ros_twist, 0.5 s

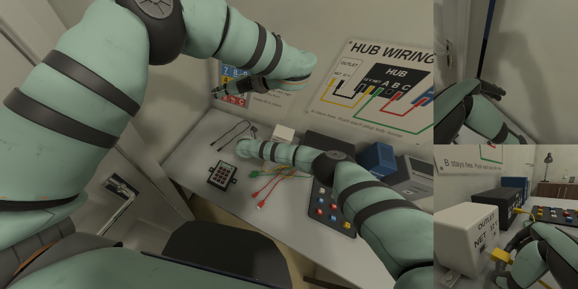R 562 -165 34, 66 -24 -71, -30 -95 4, 6, tips 16 25 91, 15 50 92, 5 38 52. L 541 65 356, 77 39 -51, 56 -80 24, 81, tips 13 10 103, 18 -89 104, 3 -90 105. Base. Head 11 49. Camera 108 14 616, 59 13 -80, 19 -98 -2

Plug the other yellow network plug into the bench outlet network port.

right_twist: {linear: {x: 0.007, y: -0.002, z: 0.001}, angular: {x: -0.02, y: 0.01, z: 0.04}}
right_gripper: {position: 0.000}
right_thumb: {thumb_x: 0.000, thumb_y: 0.000, thumb_z: 0.000}
right_index: {index_x: 0.000, index_y: 0.000, index_z: 0.000}
right_middle: {middle_x: 0.000, middle_y: 0.000, middle_z: 0.000}
left_twist: {linear: {x: 0.000, y: 0.000, z: 0.000}, angular: {x: 0.00, y: 0.00, z: 0.00}}
left_gripper: {position: 0.081}
left_thumb: {thumb_x: 0.000, thumb_y: 0.000, thumb_z: 0.000}
left_index: {index_x: 0.000, index_y: 0.000, index_z: 0.000}
left_middle: {middle_x: 0.000, middle_y: 0.000, middle_z: 0.000}
cmd_vel: {linear: {x: 0.000, y: 0.000}, angular: {z: 0.000}}
head: {pan: 0.00, tilt: 0.00}
